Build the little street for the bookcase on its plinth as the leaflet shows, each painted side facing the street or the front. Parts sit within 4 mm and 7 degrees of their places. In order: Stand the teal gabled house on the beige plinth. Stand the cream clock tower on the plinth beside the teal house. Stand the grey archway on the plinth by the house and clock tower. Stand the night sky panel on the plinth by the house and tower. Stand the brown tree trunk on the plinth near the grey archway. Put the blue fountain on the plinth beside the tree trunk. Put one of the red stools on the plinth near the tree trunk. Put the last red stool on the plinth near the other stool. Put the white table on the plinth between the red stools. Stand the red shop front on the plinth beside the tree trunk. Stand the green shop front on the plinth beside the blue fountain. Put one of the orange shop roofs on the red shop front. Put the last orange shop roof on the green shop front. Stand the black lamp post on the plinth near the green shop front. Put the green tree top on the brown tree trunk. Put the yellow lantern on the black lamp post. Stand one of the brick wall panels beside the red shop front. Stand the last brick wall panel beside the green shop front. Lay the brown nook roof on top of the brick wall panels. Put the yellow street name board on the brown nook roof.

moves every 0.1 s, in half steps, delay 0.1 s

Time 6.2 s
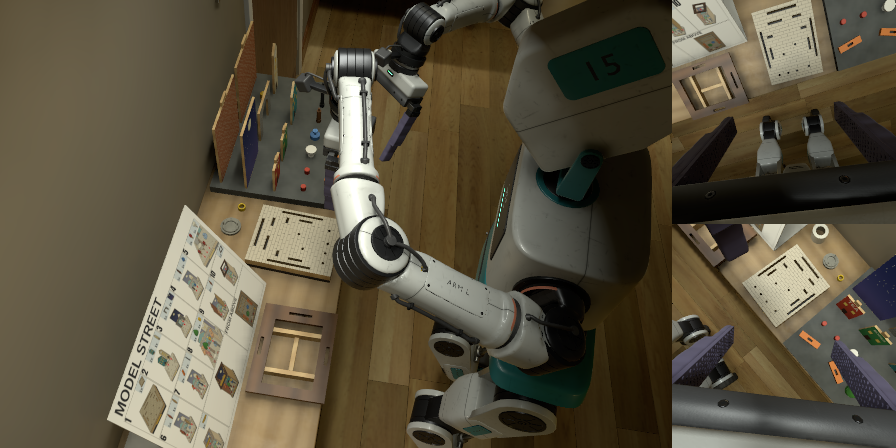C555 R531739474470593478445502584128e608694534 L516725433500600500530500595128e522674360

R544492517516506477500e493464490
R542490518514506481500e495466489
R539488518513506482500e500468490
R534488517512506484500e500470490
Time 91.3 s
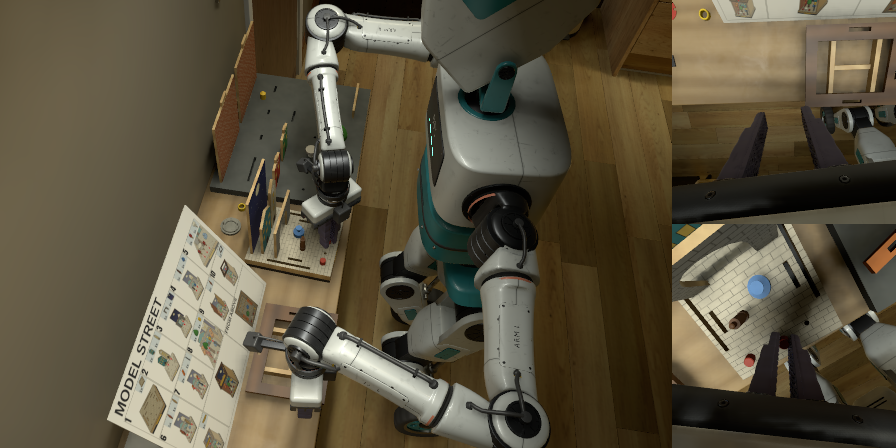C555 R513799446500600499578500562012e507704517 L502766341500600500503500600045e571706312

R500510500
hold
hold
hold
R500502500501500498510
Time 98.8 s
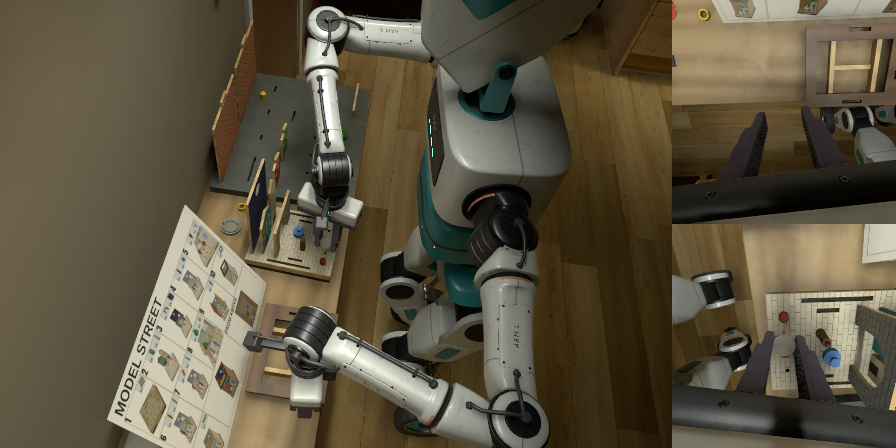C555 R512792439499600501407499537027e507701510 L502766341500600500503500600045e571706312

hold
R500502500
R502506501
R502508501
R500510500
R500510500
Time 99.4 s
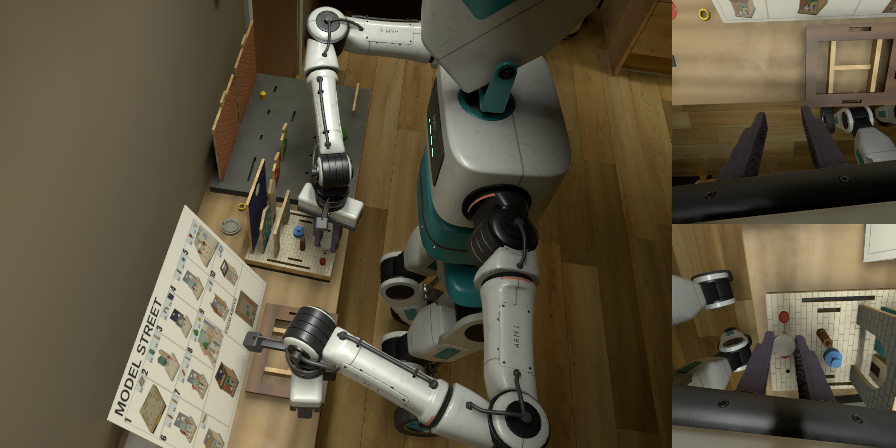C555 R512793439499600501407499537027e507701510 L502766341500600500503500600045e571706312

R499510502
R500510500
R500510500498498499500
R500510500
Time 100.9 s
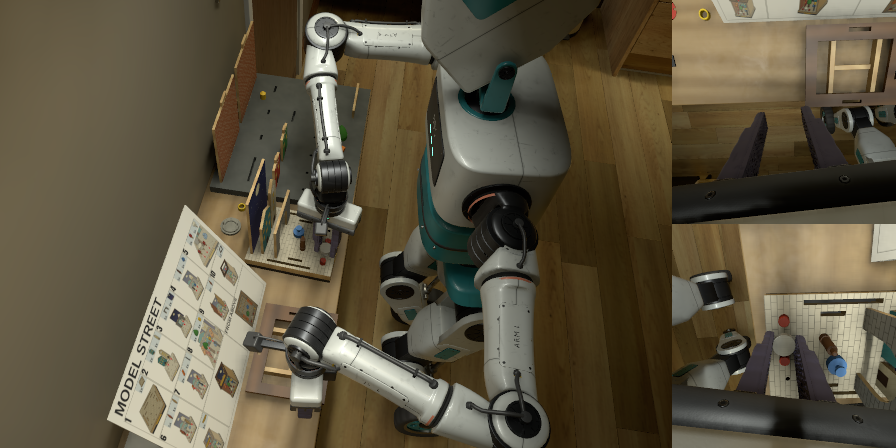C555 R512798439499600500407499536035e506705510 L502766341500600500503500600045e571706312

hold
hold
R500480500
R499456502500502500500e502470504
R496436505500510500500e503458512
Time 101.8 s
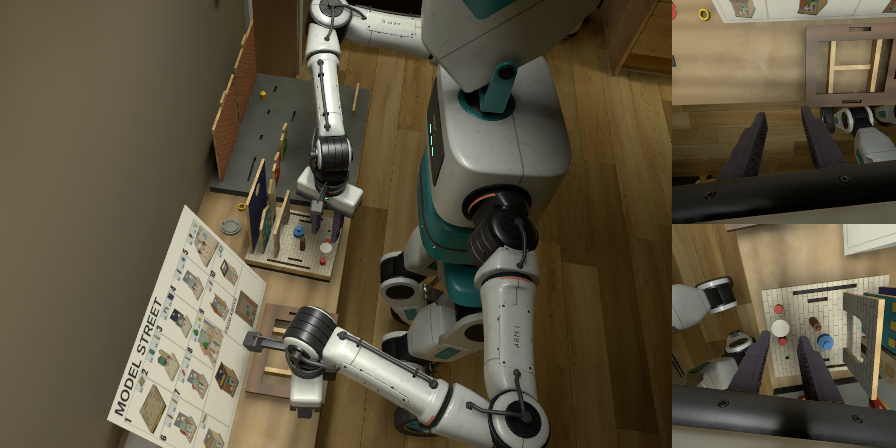C555 R511782442499600500412499548037e508695514 L502766341500600500503500600045e571706312

R485482524500538500500
R486486522501536498500
R486488522500536500497
R486488522500536500500
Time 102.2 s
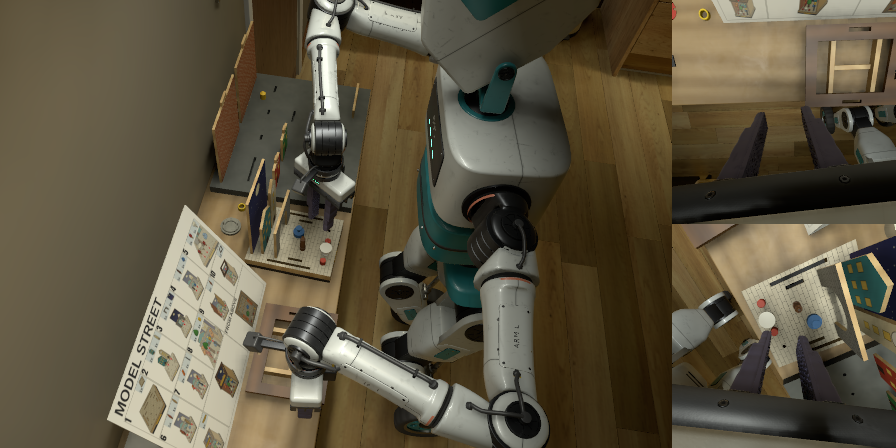C555 R508778447499600500429499571034e509692519 L502766341500600500503500600045e571707312

R486488522500538500500
R486488522500538500500
R486488522500536500497
R486488522500536500500e508484520
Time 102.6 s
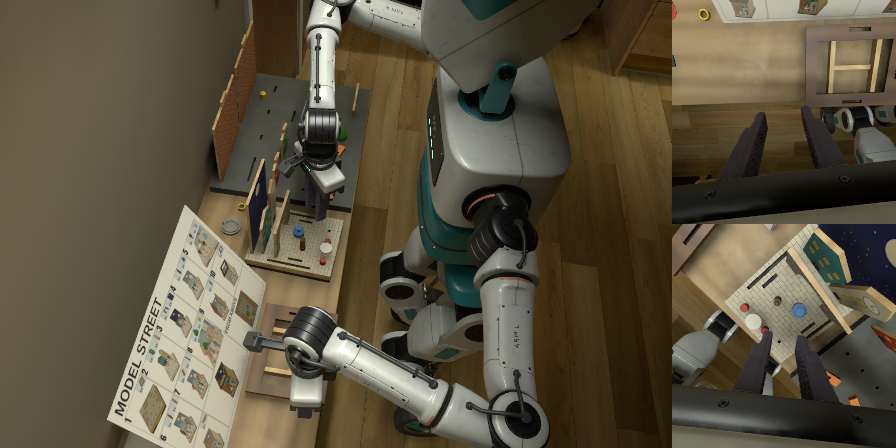C555 R505775451499600500452499588031e510690524 L502766341500600500503500600045e571706312

R486490522500536500500
R486490522500536500500
R485490524500538500500
R485492524500538500500
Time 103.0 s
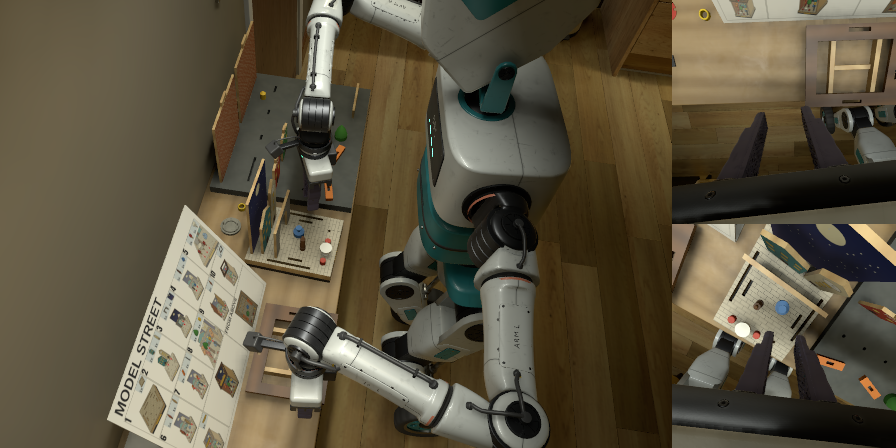C555 R502773456499600500478500598028e511688529 L502766341500600500503500600045e571706312

R486492522500536500497
R486492522500536500500
R485494524500538500496
R485494524498538499500e509492519
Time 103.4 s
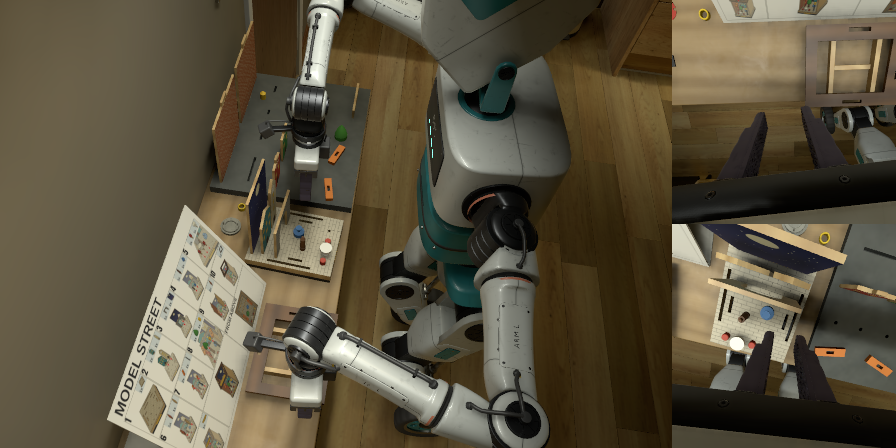C555 R499771461499600500506500600025e513687534 L502766341500600500503500600045e571706312

R486494522498536499500e510488517
R486496522500536500500
R485498524500536500500
R485498524500536500500
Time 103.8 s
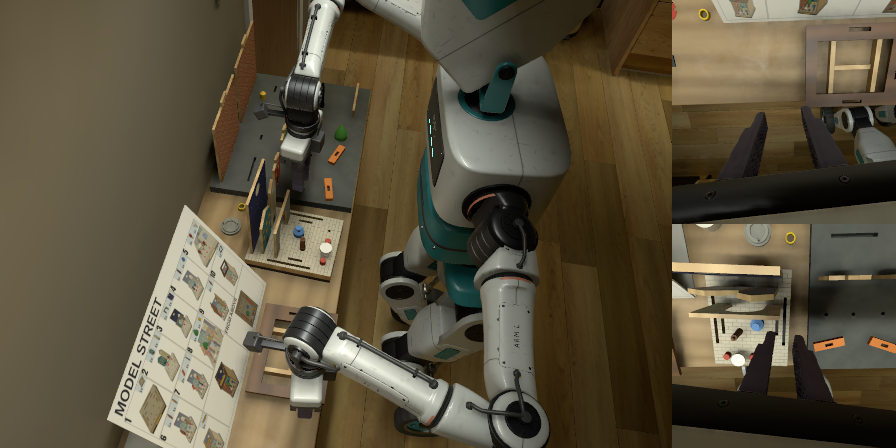C555 R496770467500600500534500594024e515685538 L502766341500600500503500600045e571706312

R485498524500538500500
R485498524500538500500
R485500524500536500500
R487502525500536500500
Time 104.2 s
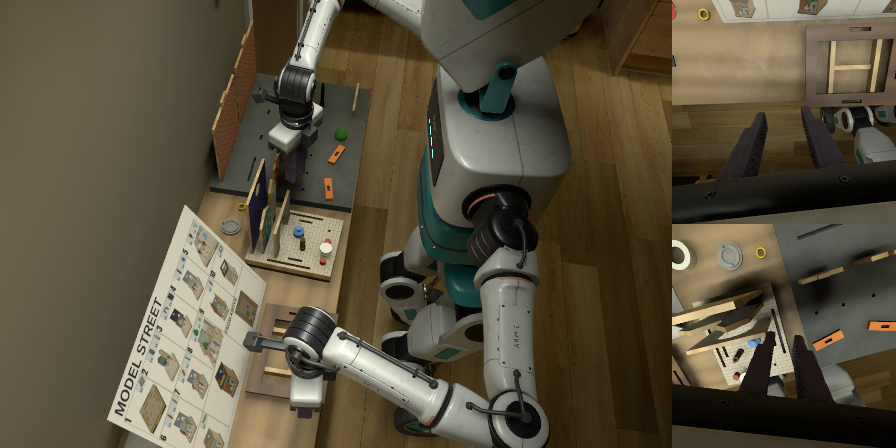C555 R493769472500600499559501580024e517685541 L502766341500600500503500600045e571706312

R487502525500538500500
R485502524500538500500e507494510
R485504524500536500500
R485506524500536500500
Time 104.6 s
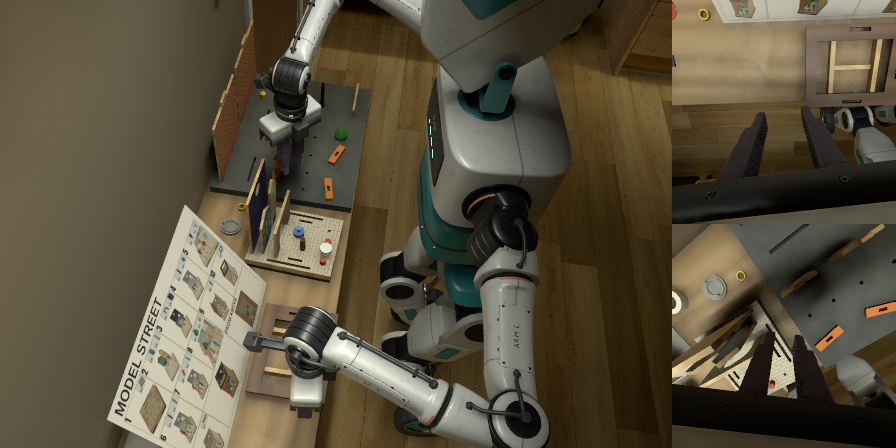C555 R489770477500600499580501560024e519685545 L502766341500600500503500600045e571706312

R485506524500536500500
R485506524500536500500
R485504524500538500500
R485504524500538500500
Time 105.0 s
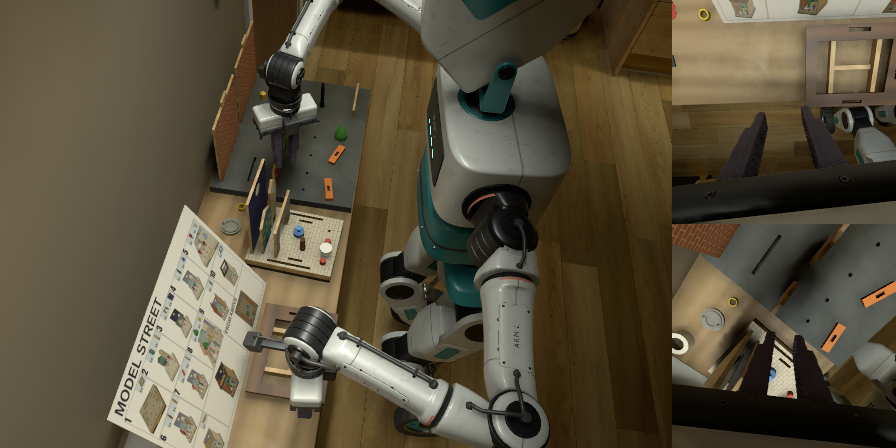C555 R486771483500600499593501536024e520685548 L502766341500600500503500600045e571706312

R485504524500536500500
R485506524500536500500e505496506
R485506524500536500500
R486506522500532500500
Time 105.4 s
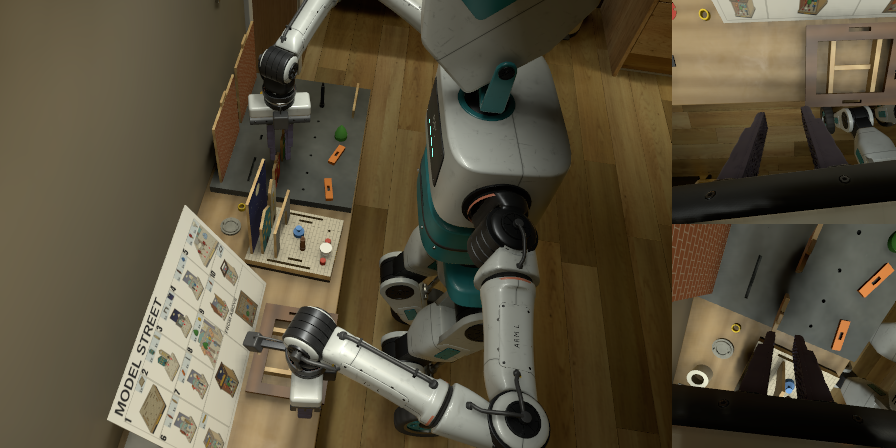C555 R483772488500600500600500509024e522685550 L502766341500600500503500600045e571706312

R489510519500528500500
R492516514500520500500
R497518508500512500500
R499512502
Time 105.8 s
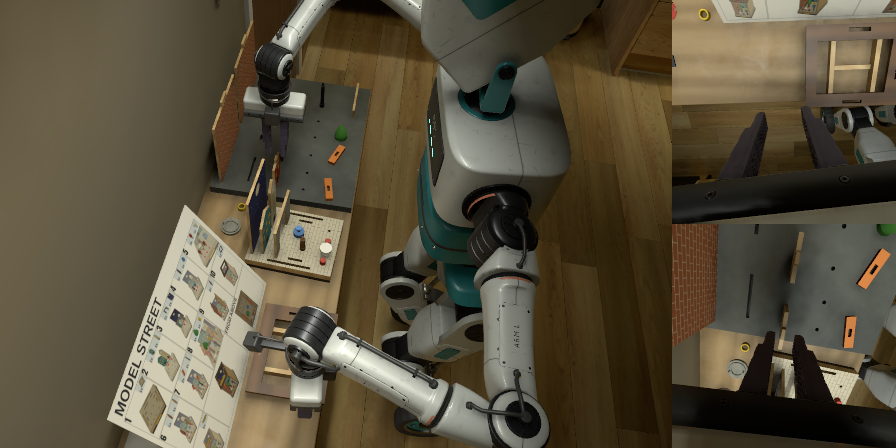C555 R481774492500600499599500488024e522686552 L502766341500600500503500600045e571706312

hold
hold
R500500500
R500502500
R500512500
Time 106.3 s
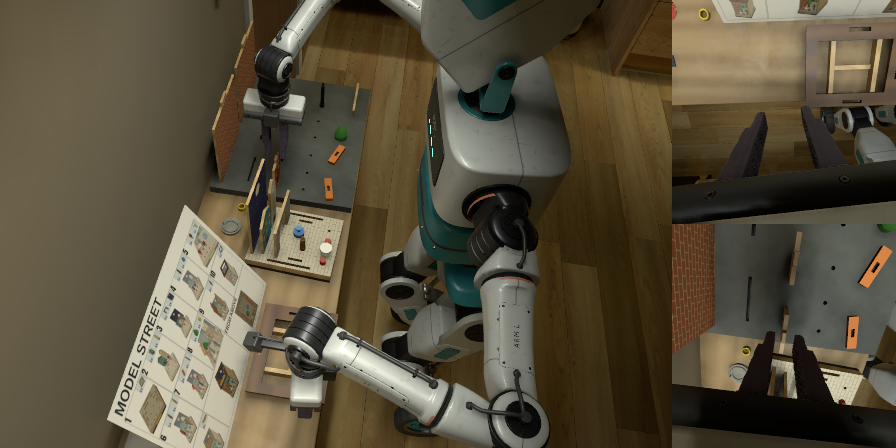C555 R481776492500600499599500485024e522687552 L502766341500600500503500600045e571706312

R500524500503500500500
R500532500
R500534500
R500530500
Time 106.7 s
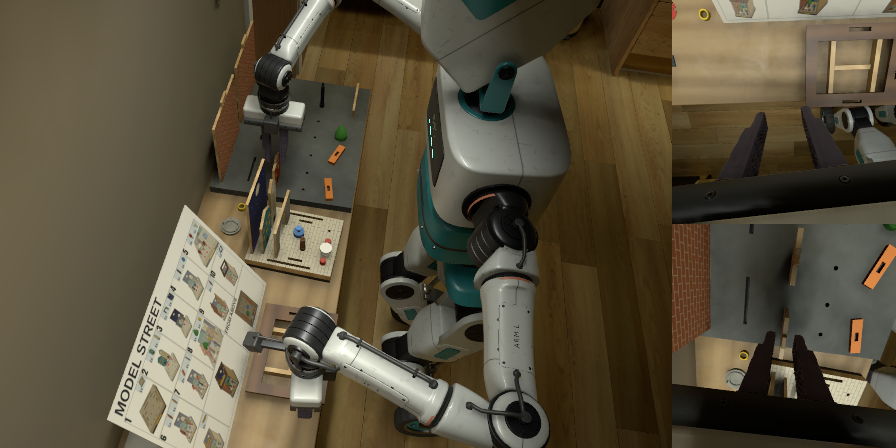C555 R481781492500600501599500485024e521689551 L502766341500600500503500600045e571706312

R499522502e495506494
R500512500
hold
hold
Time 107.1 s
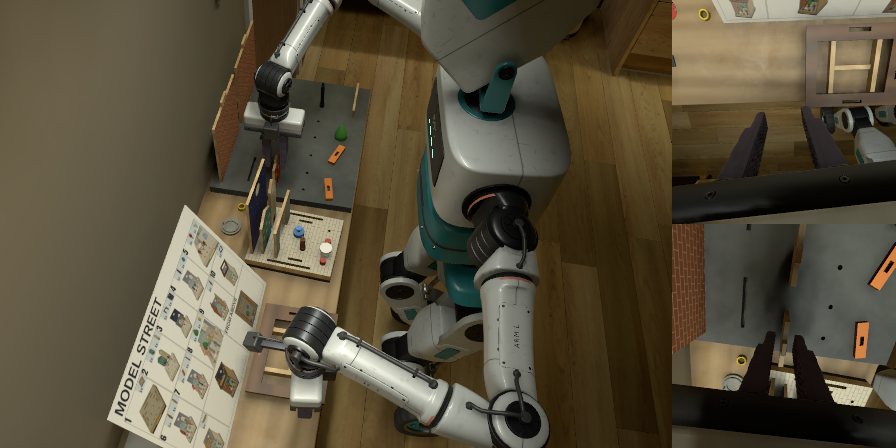C555 R481785492500600501599500485024e520690550 L502766341500600500503500600045e571706312

R500500500500500500476
hold
hold
hold
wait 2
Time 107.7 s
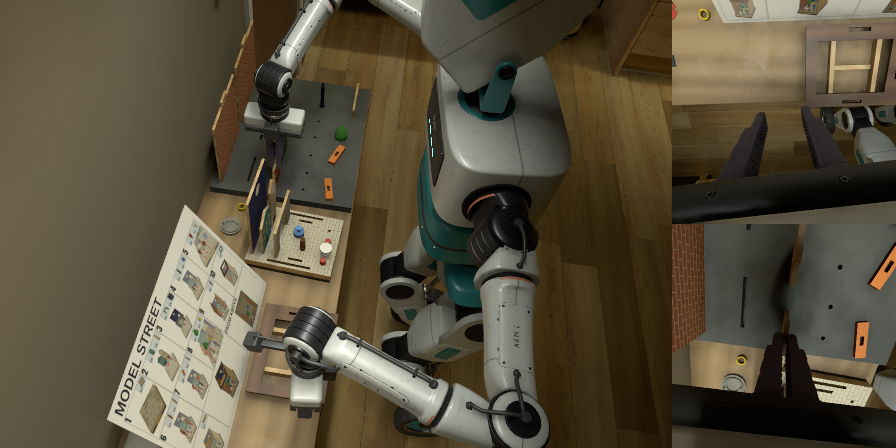C555 R481785492500600501599500485005e520690550 L502766341500600500503500600045e571706312

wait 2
R500488500
R500474500
R500462500
R501456498500498500500
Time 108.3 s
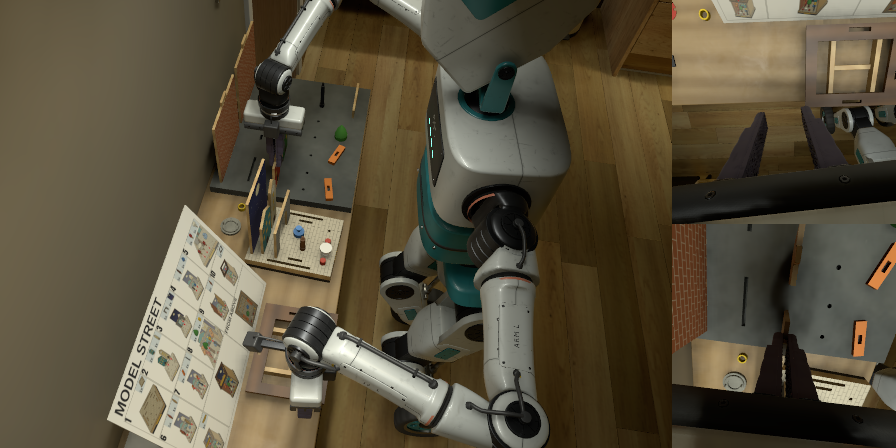C555 R481783492500600501599500485005e520689550 L502766341500600500503500600045e571706312

R516454484500488500500
R531456471500476500500
R539468459500468500500
R544482456500464497500e494484481
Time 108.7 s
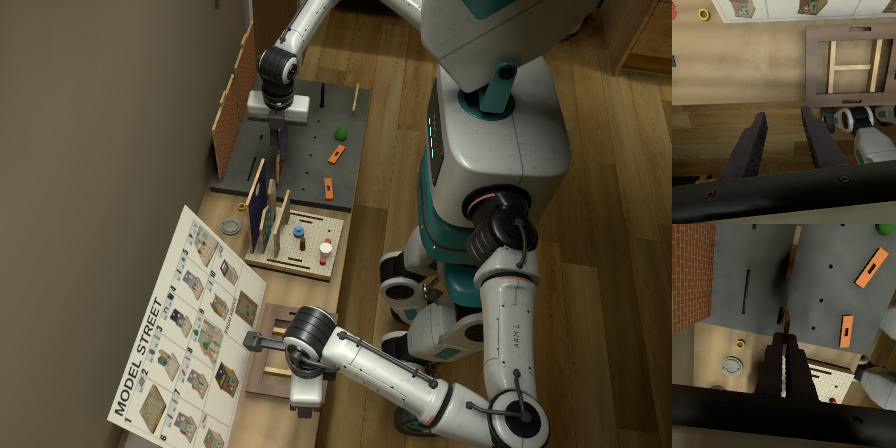C555 R484773489499600500600501495005e522685551 L502766341500600500503500600045e571706312

R546492454500462497500e492486477
R546492454500464500500
R546490454500464500500
R543490454500464500500
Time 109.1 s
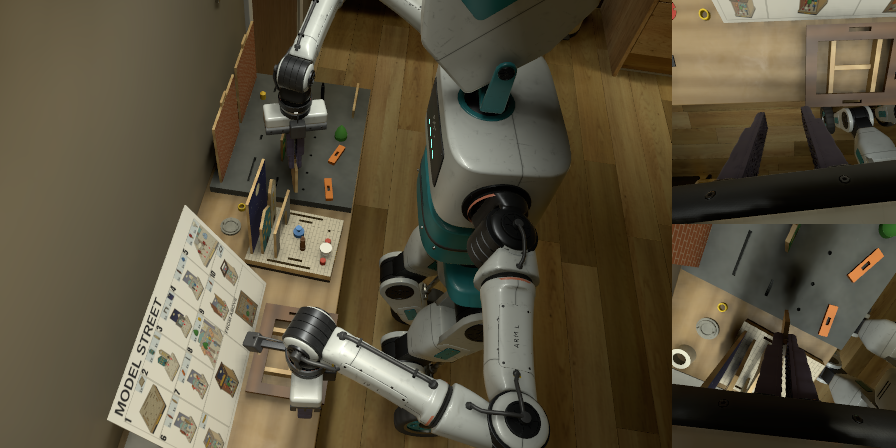C555 R494770479500600500598500522005e520682546 L502766341500600500503500600045e571706312

R541492453498464499500
R537492453498464499500
R531490453498464499500
R525490452500464500500
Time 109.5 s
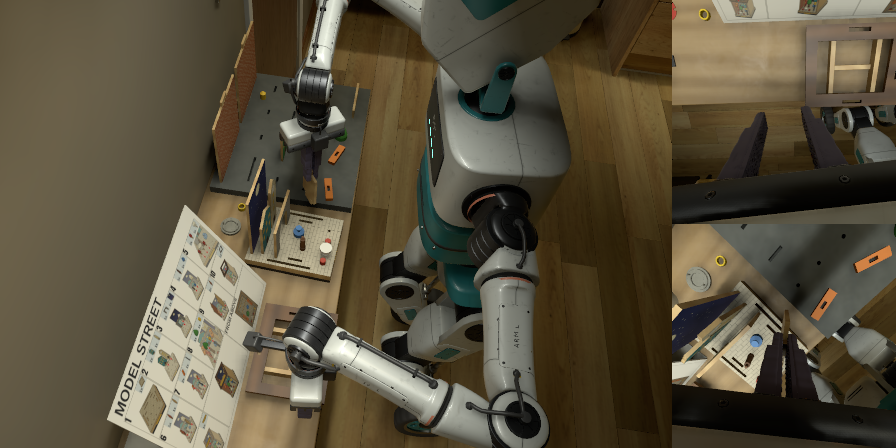C555 R502768469500600500588500548005e518681540 L502766341500600500503500600045e571706312

R518490451500464500500
R511488451500464500500e489494457
R503488451498464499500e489496457
R495488449497462500500
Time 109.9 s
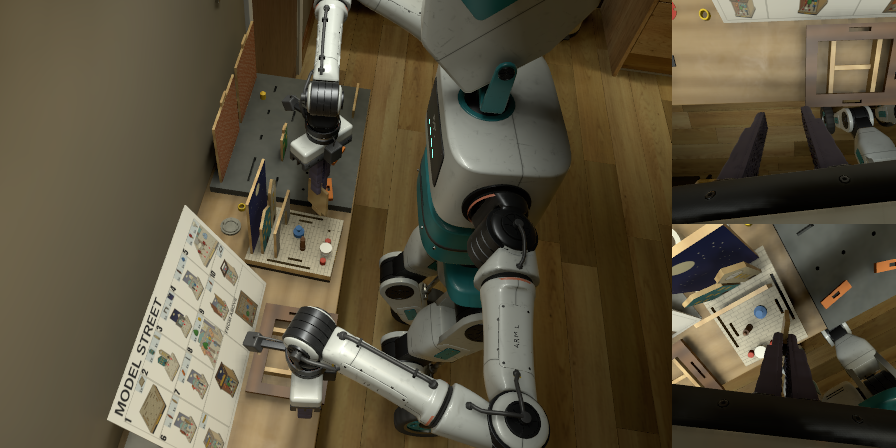C555 R506766458500600500571500570005e515680530 L502766341500600500503500600045e571706312

R485490449499464502500
R476490448500464500500
R470492449500464500500
R466498451499466502500
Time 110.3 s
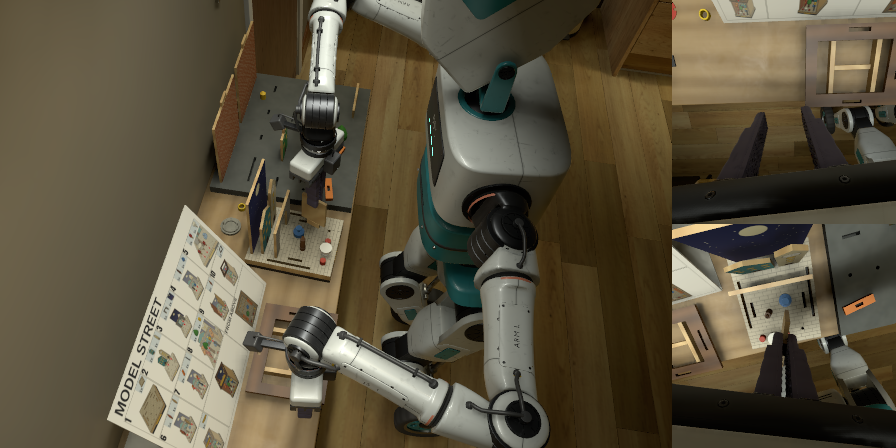C555 R503763447500600500549500587005e512681520 L502766341500600500503500600045e571706312

R467514454499468502500
R470530456499470502500
R478550469499478502500
R486560482499488502500e494528478
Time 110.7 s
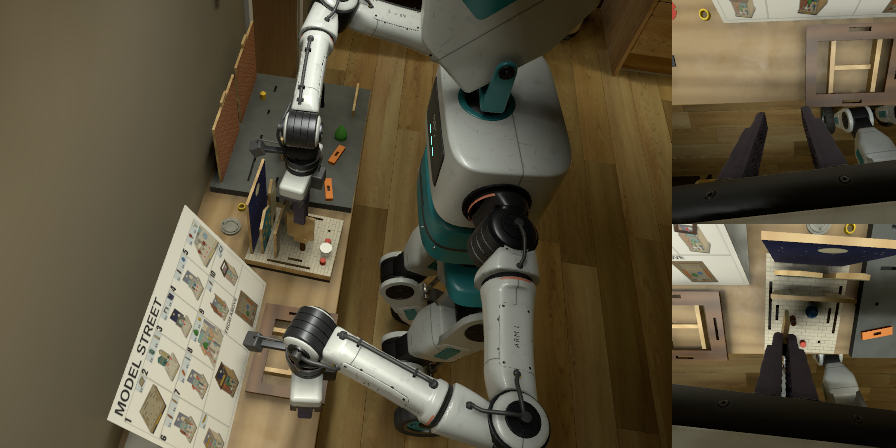C555 R496766437500600500526500597005e509687510 L502766341500600500503500600045e571706312

R493552493
R500534497
R501518498
hold
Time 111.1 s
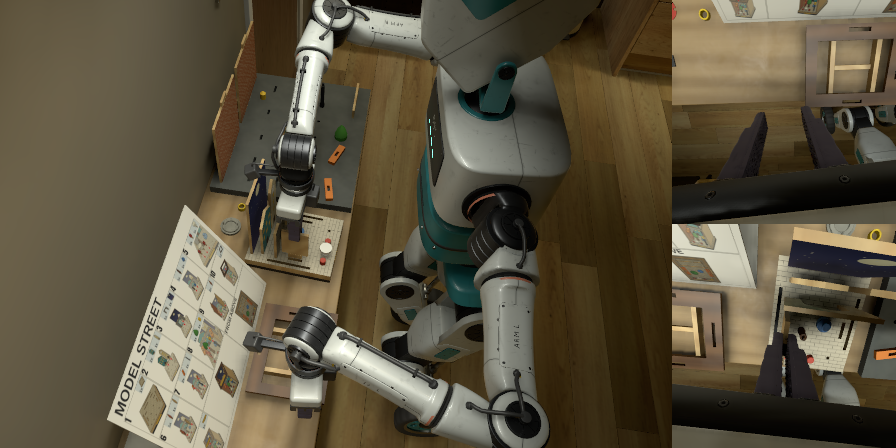C555 R494777434500600499521501598005e508692507 L502766341500600500503500600045e571706312

hold
hold
R500500503502498501500
R500504503
R500508503503500500500
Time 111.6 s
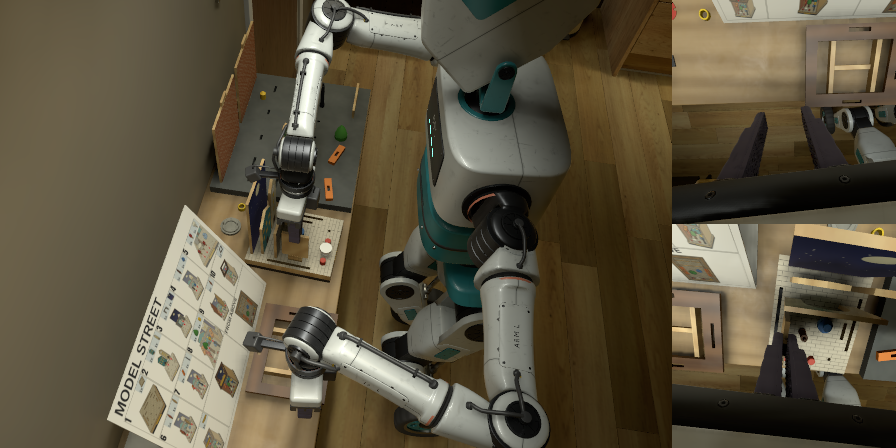C555 R494777434499600500520501598005e508692507 L502766341500600500503500600045e571706312

R499510502
R500510500500500500500
R500510500
R500514500
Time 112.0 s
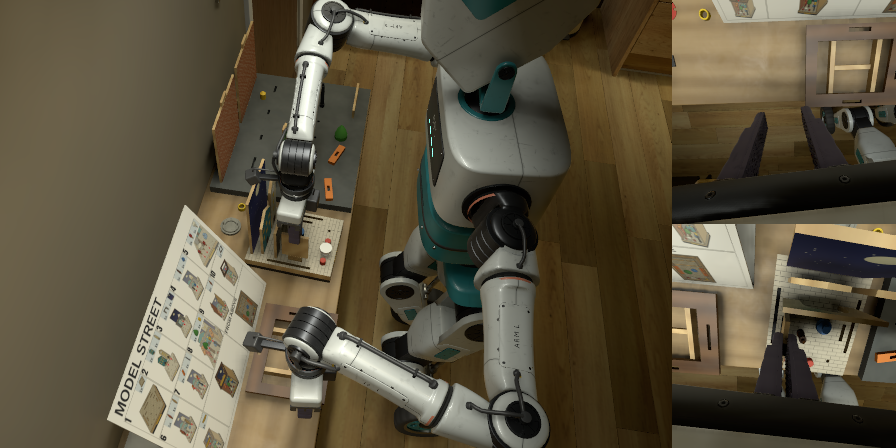C555 R494779435499600501520499598005e508693506 L502766341500600500503500600045e571706312

R500518500
R500500500
hold
hold
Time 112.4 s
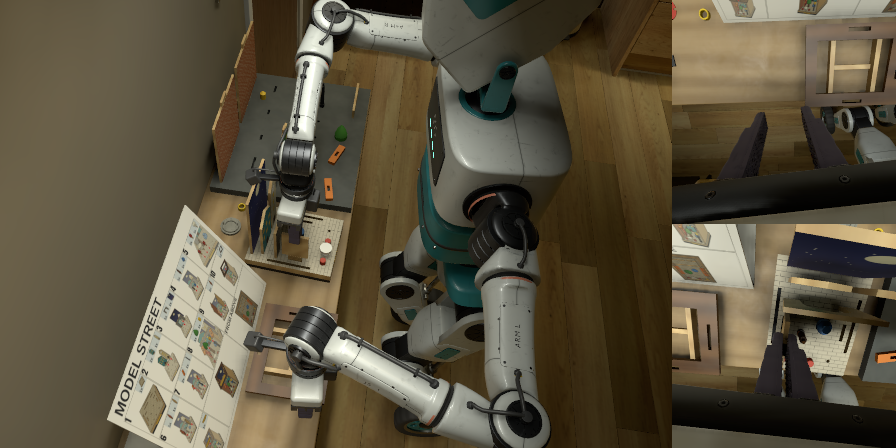C555 R495779435499600501520499598005e508693506 L502766341500600500503500600045e571706312

hold
hold
hold
R500494500
R500486500
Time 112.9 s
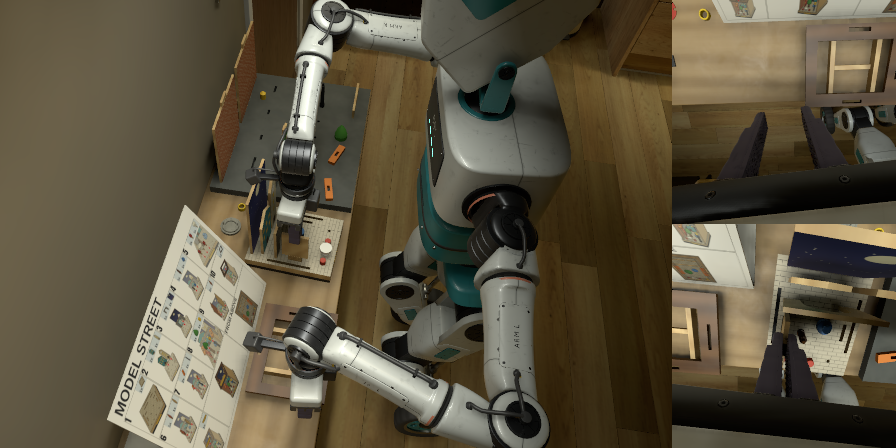C555 R494779435499600500520500598005e508693506 L502766341500600500503500600045e571706312

hold
hold
R500500500
hold
hold
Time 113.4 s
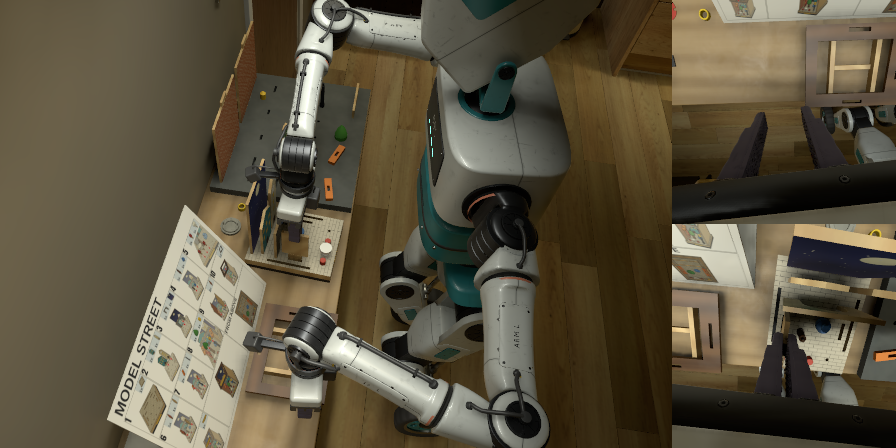C555 R494777435499600500520500598005e508693506 L502766341500600500503500600045e571706312

R500504500
R500508500498502499500
R500510500
R500510500
R500510500
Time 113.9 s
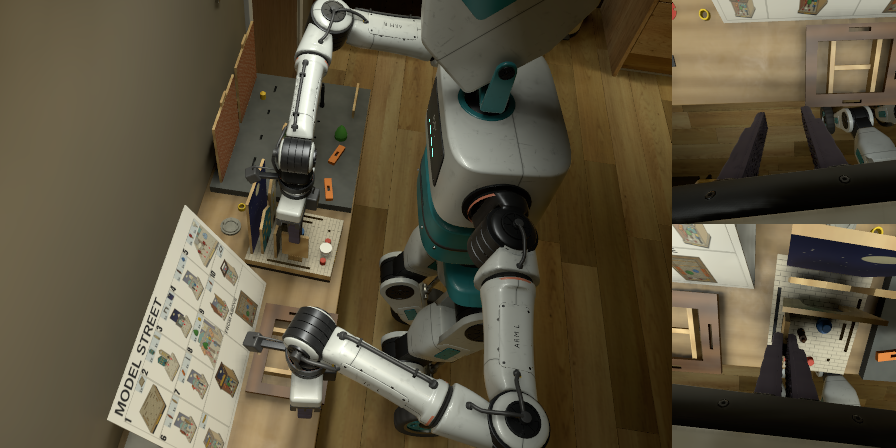C555 R494779435500600500521500598005e508693507 L502766341500600500503500600045e571706312

R500510500
R500512500
R500510500
R500510500
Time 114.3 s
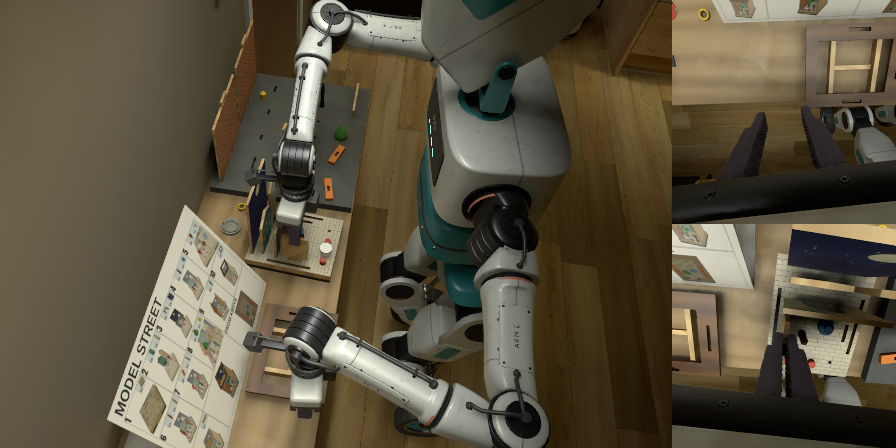C555 R494781435500600499521501598005e508695507 L502766341500600500503500600045e571706312

R500510500
R500510500
R500508500
R500506500
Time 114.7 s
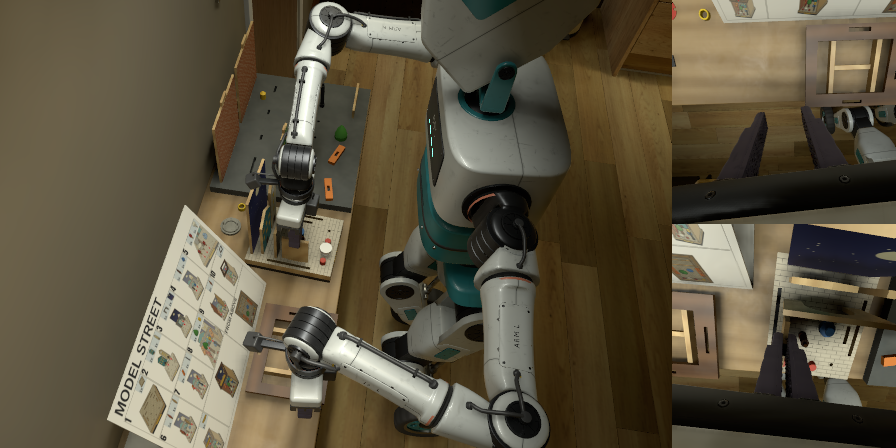C555 R494783435500600500521500598005e507696506 L502766341500600500503500600045e571706312

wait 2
R500502500
R500502500500500500510
R500500500500500500509
hold
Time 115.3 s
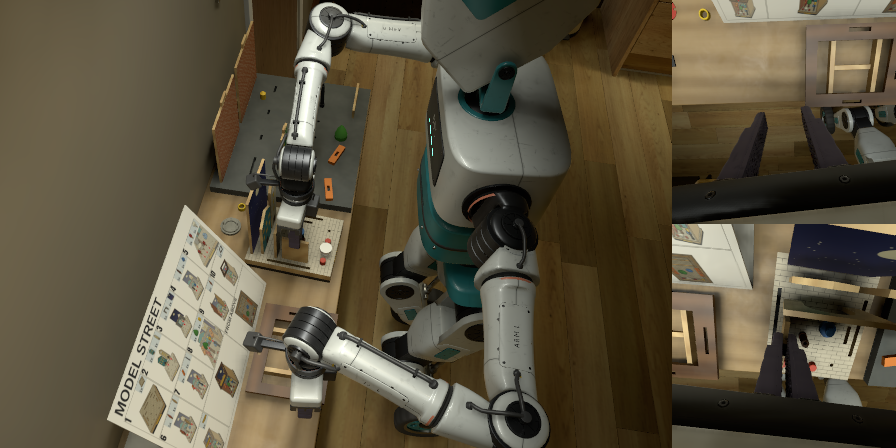C555 R494783434499600500521500598005e507696506 L502766341500600500503500600045e571706312

hold
hold
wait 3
R500480500
R499458502500498500500
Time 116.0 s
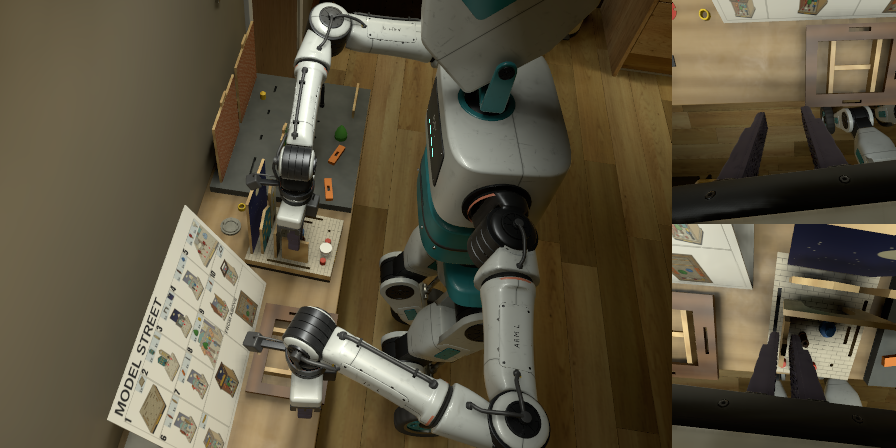C555 R494783434500600500521500598014e507696506 L502766341500600500503500600045e571706312

R497438510500494500500e506466516
R499434522501488498500e508458523
R495456541501476498500e505476541
R492486559500466500500e502498558
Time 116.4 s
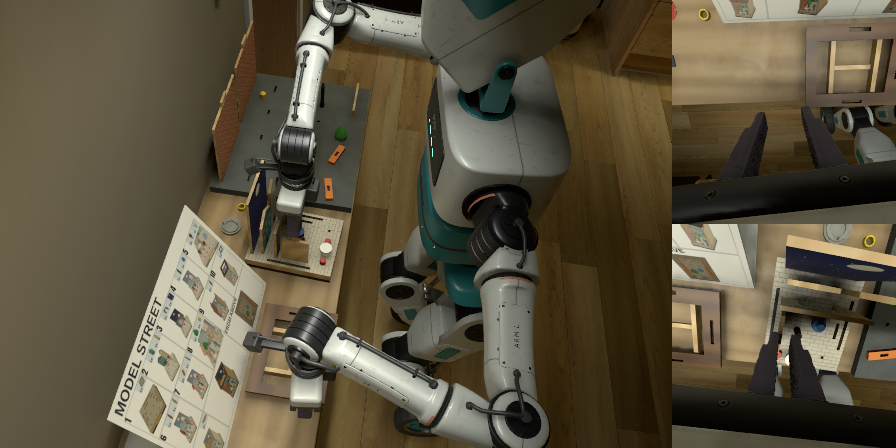C555 R494772437500600500516500599014e508689509 L502766341500600500503500600045e571706312

R491502567500464500500e503504564
R491502567501462498503e507502562
R491502567501462498500
R491504567503462500500
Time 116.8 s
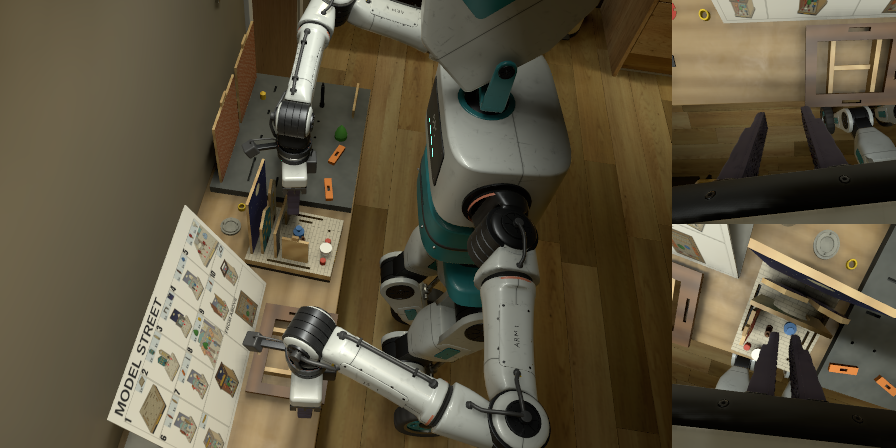C555 R492770450500600499489500599014e510689523 L502766341500600500503500600045e571706312

R491504567502462501500
R492504566500462500500
R491502567501462498500
R491502567503462500500e521502552
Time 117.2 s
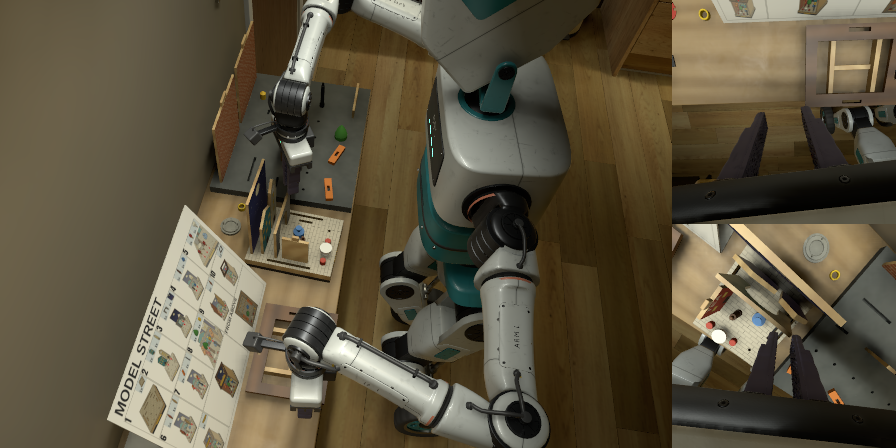C555 R491771465500600500461500592017e513691536 L502766341500600500503500600045e571706312

R491504567502462501500e524500552
R489504566500464500503
R491502567501464498500
R491502567503462500500
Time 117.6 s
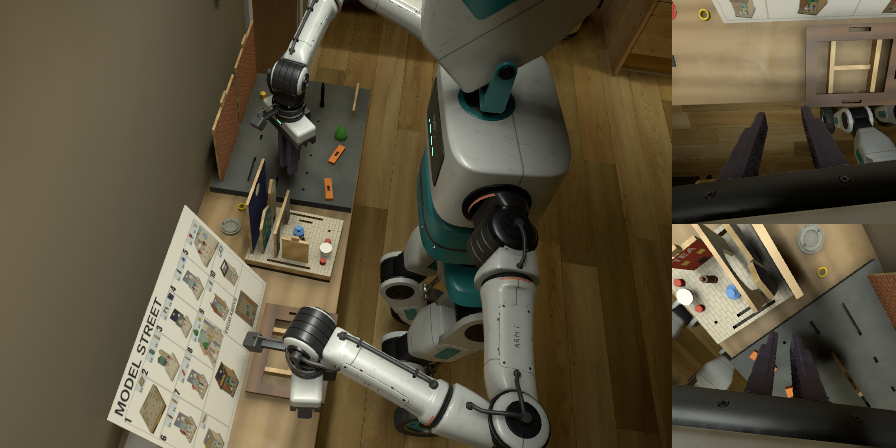C555 R489771480500600500437500577017e518692548 L502766341500600500503500600045e571706312

R492502566502462501500
R492504566500462500500
R491504567500462500500
R489504566501462498500e532504538
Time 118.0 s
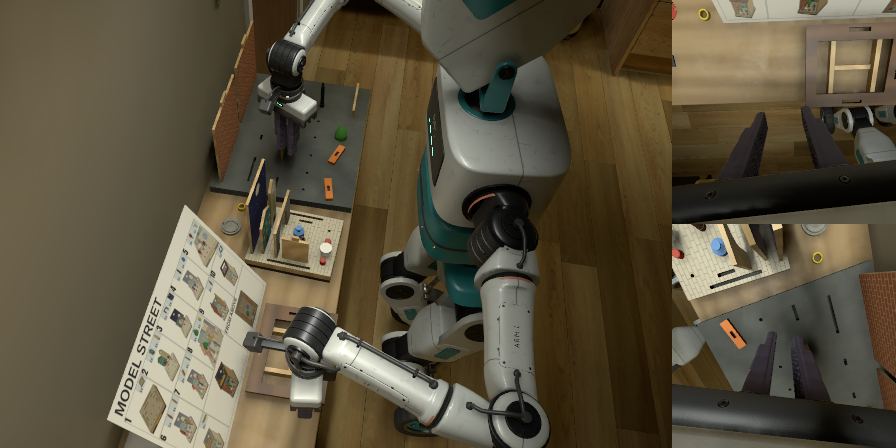C555 R487772495500600500417500556020e525695559 L502766341500600500503500600045e571706312

R489502566503462500500e531498532
R490502565502462501500
R494504560500466500500
R493506551500472500500
